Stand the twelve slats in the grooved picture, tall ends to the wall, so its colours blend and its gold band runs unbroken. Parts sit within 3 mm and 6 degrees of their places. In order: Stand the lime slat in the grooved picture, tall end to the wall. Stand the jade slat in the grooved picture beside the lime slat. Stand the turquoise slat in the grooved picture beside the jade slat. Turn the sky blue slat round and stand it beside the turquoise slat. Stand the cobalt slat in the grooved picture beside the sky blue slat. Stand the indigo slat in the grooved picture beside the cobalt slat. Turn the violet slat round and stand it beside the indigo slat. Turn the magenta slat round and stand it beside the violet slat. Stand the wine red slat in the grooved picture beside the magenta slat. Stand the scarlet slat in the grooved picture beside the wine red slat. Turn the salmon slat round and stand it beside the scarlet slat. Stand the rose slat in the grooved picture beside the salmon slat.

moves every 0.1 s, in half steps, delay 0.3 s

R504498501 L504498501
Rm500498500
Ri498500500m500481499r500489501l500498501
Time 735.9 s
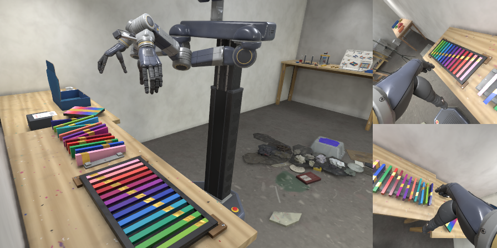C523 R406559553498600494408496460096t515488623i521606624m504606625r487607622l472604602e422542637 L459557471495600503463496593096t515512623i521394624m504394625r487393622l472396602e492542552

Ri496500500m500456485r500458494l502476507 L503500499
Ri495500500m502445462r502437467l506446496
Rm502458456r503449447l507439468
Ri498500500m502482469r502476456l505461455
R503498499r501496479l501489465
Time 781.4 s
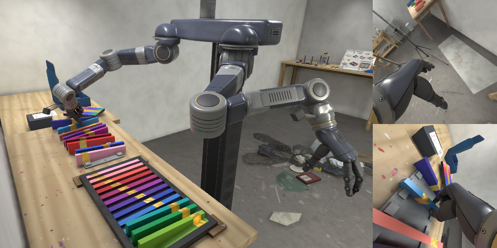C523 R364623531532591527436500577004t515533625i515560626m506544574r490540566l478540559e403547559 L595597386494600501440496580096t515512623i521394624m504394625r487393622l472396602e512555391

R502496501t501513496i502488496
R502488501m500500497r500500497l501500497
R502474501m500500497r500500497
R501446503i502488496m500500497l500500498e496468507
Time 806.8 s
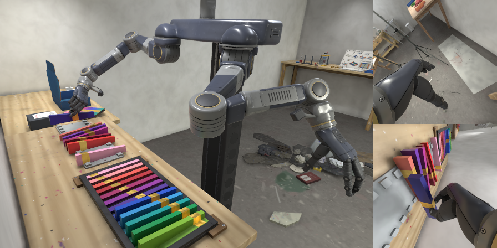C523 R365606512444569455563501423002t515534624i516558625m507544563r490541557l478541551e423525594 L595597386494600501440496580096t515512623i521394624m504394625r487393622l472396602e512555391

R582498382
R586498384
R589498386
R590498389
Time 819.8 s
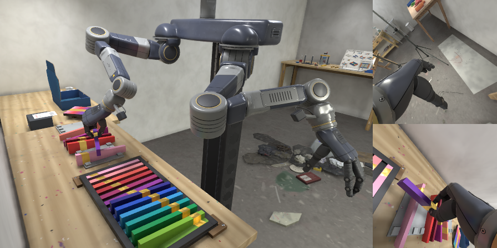C523 R412605459481591536412500453003t515534624i516558625m507545563r490543556l478542551e405521512 L595597386494600501440496580096t515512623i521394624m504394625r487393622l472396602e512555391

R574498421498422499500e514496476
R573498423498422499500e512496481
R572498424498424499500e512498481
R572500424498424499500e511496483
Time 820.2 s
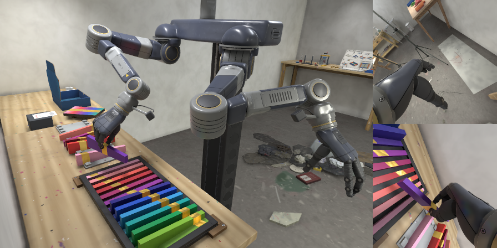C523 R428605440464591519454500411003t515534624i516558625m507545563r490543556l478542551e409519503 L595597386494600501440496580096t515512623i521394624m504394625r487393622l472396602e512555391

R574500425498424499500e515498479
R574498425499424497500e520496474
R566504432499430497500e528490467
R554514442498442499500e532494463
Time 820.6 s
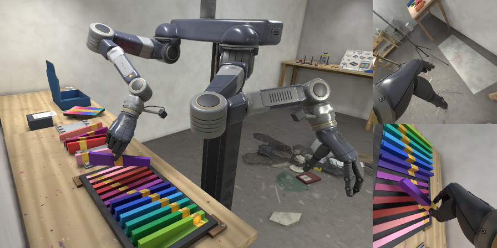C523 R444606421459591496512501401003t515534624i516558625m507545563r490543556l478542551e413518498 L595597386494600501440496580096t515512623i521394624m504394625r487393622l472396602e512555391

R537530458498458499500e520526470
R521546477499476497500e505550482
R506546492499490497500e502546487
R500530500e501528494
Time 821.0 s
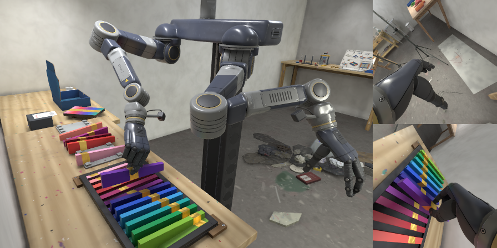C523 R459608406466591477558501418003t515534624i516558625m507545563r490543556l478542551e419516490 L595597386494600501440496580096t515512623i521394624m504394625r487393622l472396602e512555391

R498514504e498518499
R500504504e501508498
R499500502e500502500
R499500502e501502498
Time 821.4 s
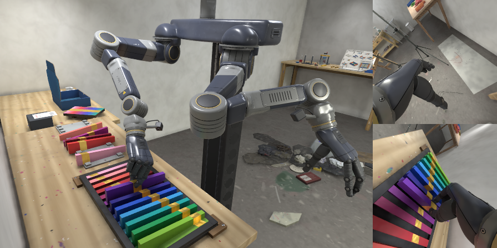C523 R461617404469592475564500423003t515534624i516558625m507545563r490543556l478542551e420526487 L595597386494600501440496580096t515512623i521394624m504394625r487393622l472396602e512555391

Re501502498
R500500504
hold
hold
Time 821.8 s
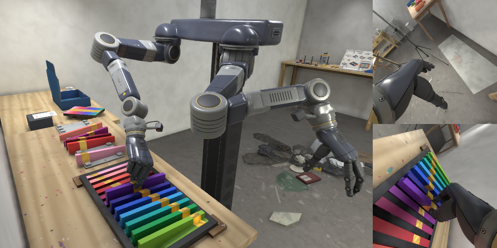C523 R461617404469592475564500423003t515534624i516558625m507545563r490543556l478542551e420526487 L595597386494600501440496580096t515512623i521394624m504394625r487393622l472396602e512555391

hold
hold
hold
R500498504
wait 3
R501500503
R501502503
R502504501
R502504501
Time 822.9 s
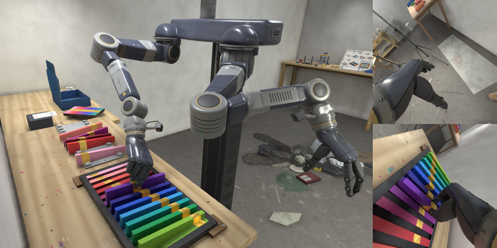C523 R461617404469592475563500423003t515534624i516558625m507545563r490543556l478542551e419526488 L595597386494600501440496580096t515512623i521394624m504394625r487393622l472396602e512555391

R501506503
R500508504
R498508504
R499508502
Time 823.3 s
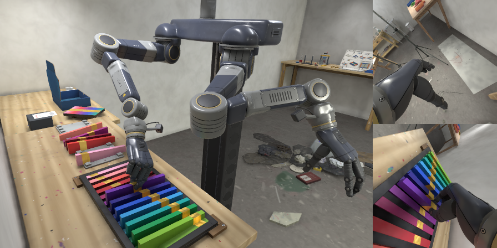C523 R461618403469592475563500423003t515534624i516558625m507545563r490543556l478542551e420527487 L595597386494600501440496580096t515512623i521394624m504394625r487393622l472396602e512555391

R501510503e504502496
hold
hold
hold
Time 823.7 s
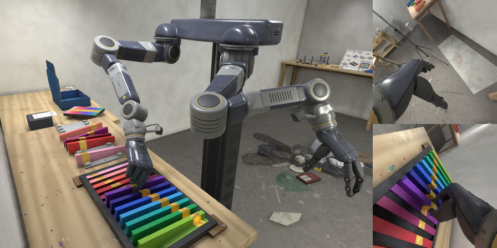C523 R460621403469592475563500423003t515534624i516558625m507545563r490543556l478542551e420529487 L595597386494600501440496580096t515512623i521394624m504394625r487393622l472396602e512555391

hold
R500498504t501506499i501494499
Rt501500500i500499500
R499500506t500498500i500501500
R499498506t500497499i500502499
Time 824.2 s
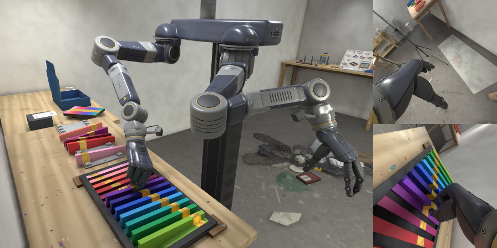C523 R460621404469592475563500423003t515533624i516558626m507545563r490543556l478542551e420529487 L595597386494600501440496580096t515512623i521394624m504394625r487393622l472396602e512555391

R500486504i500502499
R500472504t500499500
R497454505499502502500t500501500
R495446509500508500500i499502500m500500502r500499502l500499501
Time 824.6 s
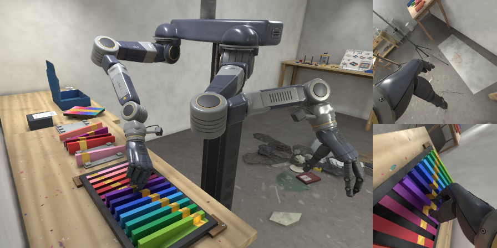C523 R460620404469592475563500423007t515531623i516560625m507545563r490543556l478542551e419528487 L595597386494600501440496580096t515512623i521394624m504394625r487393622l472396602e512555391

R482464522500522500500t500501500m500499505r500498504l500499503
R465486538500538500500t500500501i500502501m500497506r500499503l501498506e475510528
R447496556500558500500t500499501i500501500m499499504r500499506l500499504e469524534
R433498569500572500500e471526535
